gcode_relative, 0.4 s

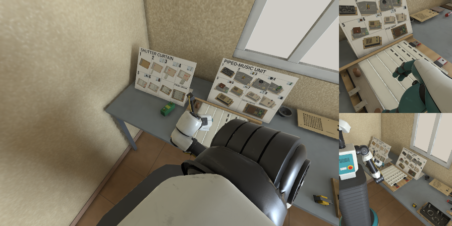R 235 -417 954, 49 -23 -84, -57 -81 -11, 69, tips 15 5 124, 24 89 126, 6 89 125, -10 40 66, -21 39 60. Base. Head -42 54. Camera 43 -53 1542, 44 -39 -81, -67 -74 0

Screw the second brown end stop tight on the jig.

M2
